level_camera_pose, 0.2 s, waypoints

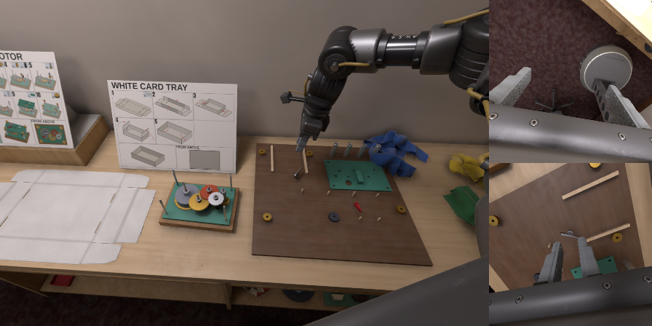R 169 495 517, -13 99 2, 23 1 97, 23. L -510 339 23, 0 100 0, 96 0 29, 110. Base. Head -17 48. Camera 651, 0 75 67, 100 0 0
R542624379487599502523501597023 L372585256500600500596500529110 B500500500 E500500

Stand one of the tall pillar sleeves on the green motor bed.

R556625387486599505535500594023
